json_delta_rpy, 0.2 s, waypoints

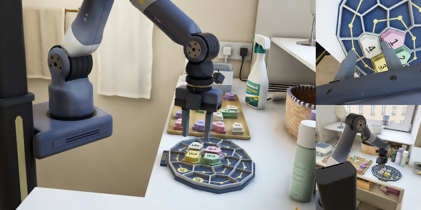R 120 -466 61, 1 -1 -100, 29 -96 1, 48. Base. Camera -629 -1000 414, 71 64 -29, 68 -74 4

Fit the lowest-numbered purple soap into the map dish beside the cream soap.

{"arm": {"position": {"x": 26.7, "y": 27.0, "z": 14.6}, "rotation": {"roll": 0.5, "pitch": 0.3, "yaw": 2.5}}}
